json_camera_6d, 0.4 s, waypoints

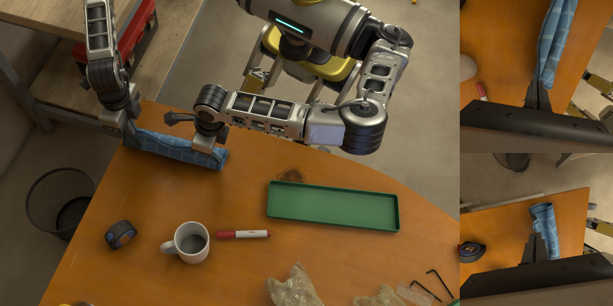R -248 -62 1037, 5 48 88, 27 -85 45, 2. L -59 -10 1018, -11 43 90, 27 -86 44, 2. Base. Camera 1018, 2 -45 -89
{"right": {"position": [-0.248, -0.062, 1.037], "rotation": [-0.960, -0.217, 0.176, 0.274, -0.852, 0.445], "gripper": 0.002}, "left": {"position": [-0.059, -0.010, 1.018], "rotation": [-0.957, -0.291, 0.024, 0.271, -0.855, 0.442], "gripper": 0.002}, "base": [0.000, 0.000, 0.000]}

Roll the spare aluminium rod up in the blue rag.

{"right": {"position": [-0.226, -0.128, 1.084], "rotation": [-0.960, -0.213, 0.183, 0.274, -0.855, 0.439], "gripper": 0.000}, "left": {"position": [-0.037, -0.074, 1.063], "rotation": [-0.958, -0.285, 0.029, 0.269, -0.856, 0.441], "gripper": 0.000}, "base": [0.000, 0.000, 0.000]}
